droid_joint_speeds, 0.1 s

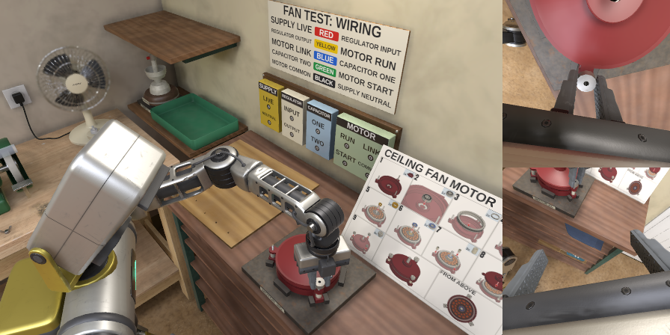R joints 102 114 -50 144 -52 69 -26, 269 -259 263, 66 46 -59, 74 -52 42, 110. L joints 102 2 -95 64 -78 92 148, 499 -27 93, 0 1 -100, 100 -5 0, 23. Torso joints 358. Base. Camera 267 -515 831, 15 78 -60, 97 -24 -7

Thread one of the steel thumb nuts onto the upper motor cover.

[0.00, 0.00, 0.00, 0.00, 0.00, 0.00, 0.00, 0.00, -0.01, -0.01, 0.00, -0.01, 0.00, 0.00, 0.00, 1.00, 0.000, 0.000, 0.000, 0.00]
